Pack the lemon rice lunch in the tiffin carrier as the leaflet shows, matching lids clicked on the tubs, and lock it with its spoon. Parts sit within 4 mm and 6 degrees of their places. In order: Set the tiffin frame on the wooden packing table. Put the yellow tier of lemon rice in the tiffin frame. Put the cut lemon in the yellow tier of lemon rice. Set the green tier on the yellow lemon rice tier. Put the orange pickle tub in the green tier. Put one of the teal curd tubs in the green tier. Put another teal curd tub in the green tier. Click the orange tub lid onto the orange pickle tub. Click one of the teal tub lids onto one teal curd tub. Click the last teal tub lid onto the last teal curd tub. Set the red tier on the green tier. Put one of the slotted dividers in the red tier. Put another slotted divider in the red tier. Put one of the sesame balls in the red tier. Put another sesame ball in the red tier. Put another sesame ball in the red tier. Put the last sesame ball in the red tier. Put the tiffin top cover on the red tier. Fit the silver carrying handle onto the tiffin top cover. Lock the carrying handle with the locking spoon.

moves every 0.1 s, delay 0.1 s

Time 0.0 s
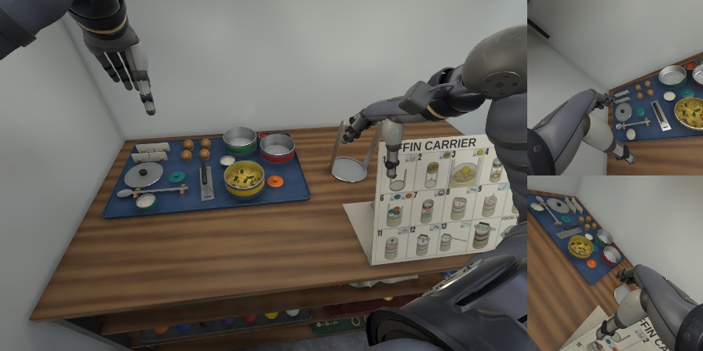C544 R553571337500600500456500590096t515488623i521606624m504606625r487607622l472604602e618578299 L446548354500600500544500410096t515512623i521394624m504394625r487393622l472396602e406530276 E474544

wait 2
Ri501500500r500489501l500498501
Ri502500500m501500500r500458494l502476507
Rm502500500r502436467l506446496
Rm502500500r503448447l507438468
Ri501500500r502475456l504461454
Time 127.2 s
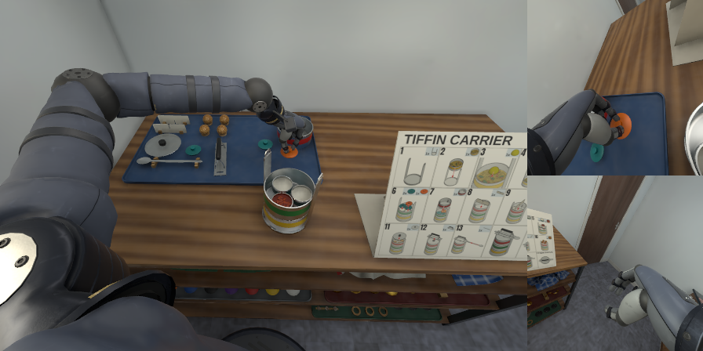C549 R640556197518594530585470543026t515526624i524567625m506567625r490540566l479539559e590590144 L521610376500600500415500448002t515466625i516442626m507456564r490459557l478458552e424551340 E530549

L495458474500516500500m500499499r499499499l500500499
L495464472500517500500
L495471472499518501500
L495477472499518501500r500498499
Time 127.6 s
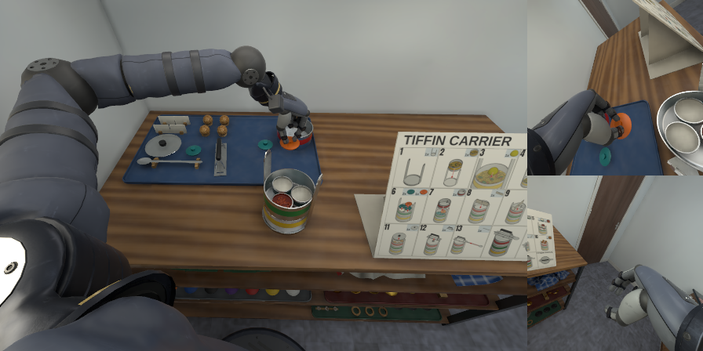C549 R640556197519594530585470543026t515526624i524567625m506567625r490540566l479539559e590590144 L519595366500600501406501467003t515466625i516442626m507455563r490459556l478458551e420547338 E530549

L495481472500518500500
L495485472500518500500
L495488472499518500500
L495492472499518500500e496496497
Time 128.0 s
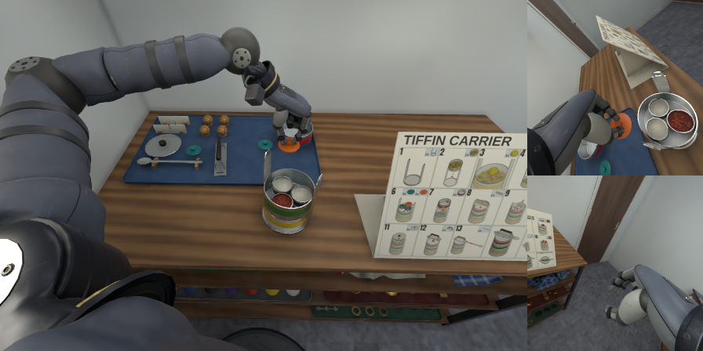C549 R640556197519594530585470543026t515526624i524567625m506567625r490540566l479539559e590590144 L517587353500600501400500497003t515466625i516442626m507455563r490457556l478458551e416546336 E530549

L495495472499518500500
L495497472500517500500
L495501472500517501500
L495507472499518501500
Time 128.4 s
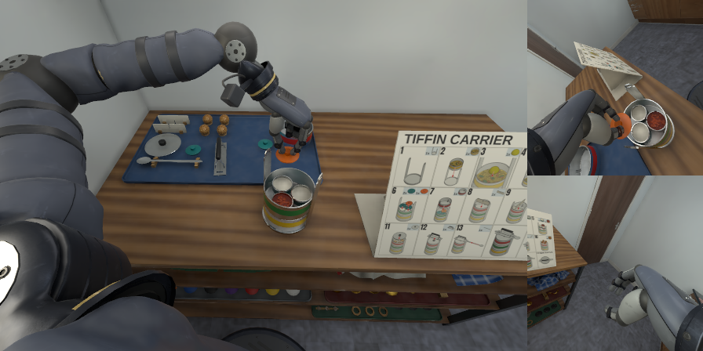C549 R640555197519594530585470543026t515526624i524567625m506567625r490540566l479539559e591589144 L515585342500600501402500520003t515466625i516442626m507455563r490457556l478458551e414545335 E530549

L495512473499518500500
L496519476499515500500
L497524481500512500500
L498524488500507500500
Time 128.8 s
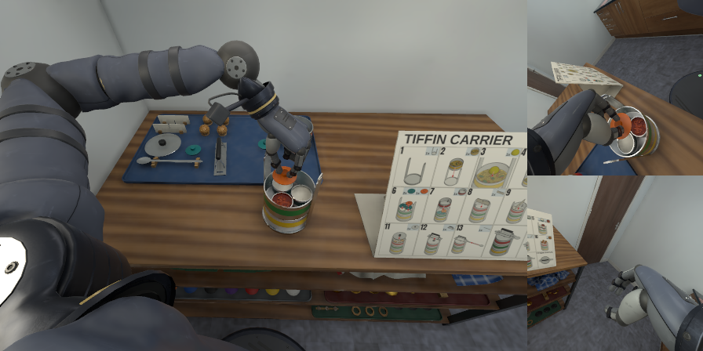C549 R640556197519594530585470543026t515526624i524567625m506567625r490540566l479539559e591589144 L513591331500600500410500543003t515466625i516442626m507455563r490457556l478458551e414548335 E530549

L499520495500503500500
L499511499
Lt503482494i503517494
L500500500
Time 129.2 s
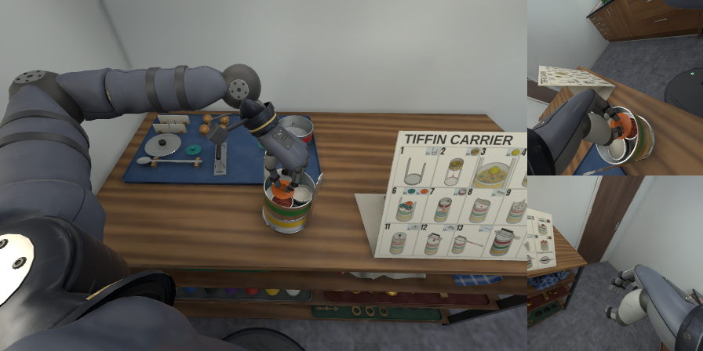C549 R640556197519594530585470543026t515526624i524567625m506567625r490540566l479539559e591589144 L512598329500600500412500547003t515466625i516442626m507455563r490457556l478458551e414551335 E530549

hold
hold
hold
hold
L501507500500500499500
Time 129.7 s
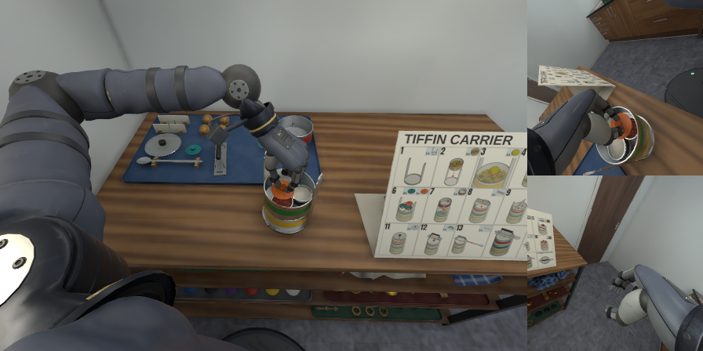C549 R640556197519594530585470543026t515526624i524567625m506567625r490540566l479539559e591589144 L513598329500600500412500547003t516466625i516442626m507455563r490457556l478458551e414551335 E530549

L502514500500500498500
L501515500e500501499
L500512500
L500509499
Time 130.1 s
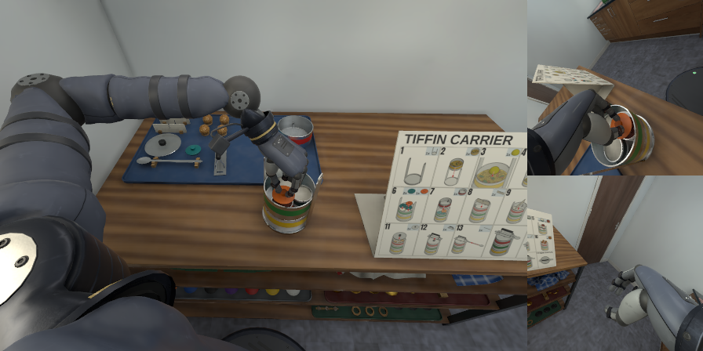C549 R640556197519594530585470543026t515526624i524567625m506567625r490540566l479539559e591589143 L513603329501600500412501547003t516466625i516442626m507455563r490457556l478458551e414552335 E530549

L499508498
L499507499
L499506500
L500506500
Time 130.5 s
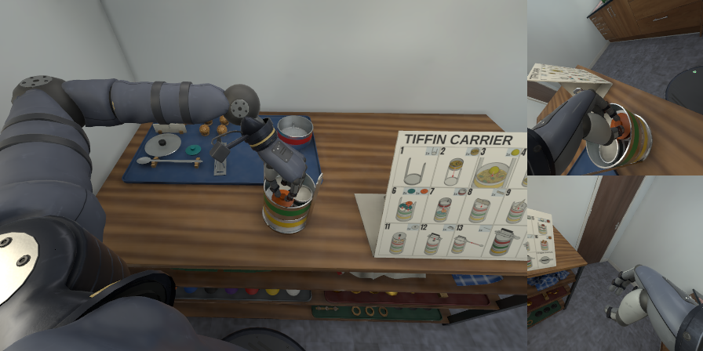C549 R640556197519594530585470543026t515526624i524567625m506567625r490540566l479539559e591589144 L513607328501600500412501547003t516466625i516442626m507455563r490457556l478458551e414553335 E530549

L500506500
L500507500
L500507500
L500510501
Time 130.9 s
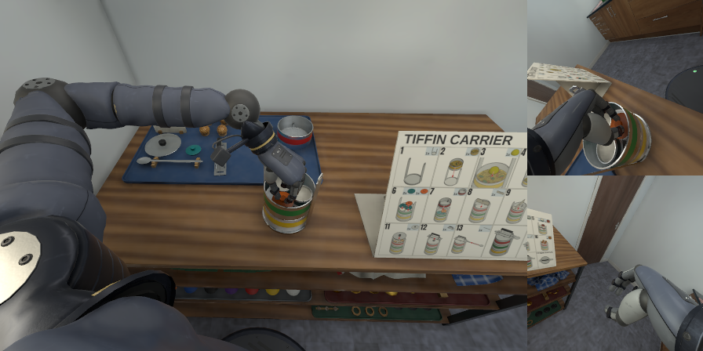C549 R640556197519594530585470543026t515526624i524567625m506567625r490540566l479539559e591590144 L513608328502600500412501547003t516466625i516442626m507455563r490457556l478458551e414554335 E530549

L500513501
L499513501t501482494i503518493
L499512501
L499506501
L499501501
